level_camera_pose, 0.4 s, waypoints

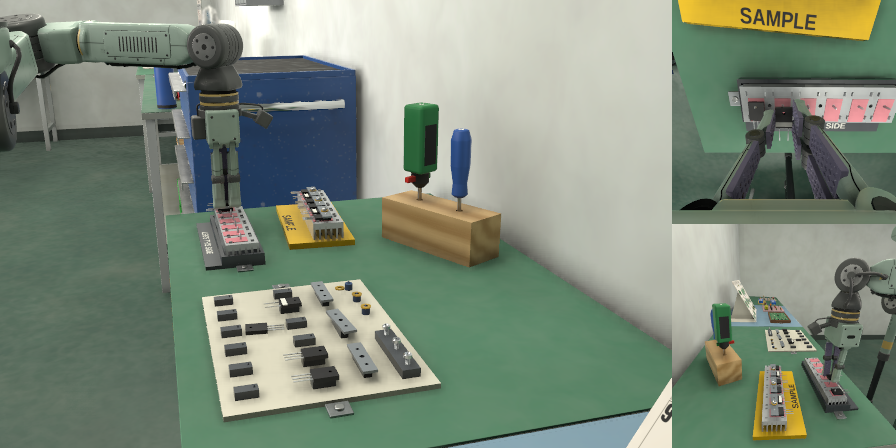R -192 298 1115, 0 100 0, 25 0 -97, 19. Base. Camera 1130, 0 30 95, 100 1 0
R452575529500600500525500403019 B500500500

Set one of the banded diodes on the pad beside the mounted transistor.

R452575529499600501525501403012
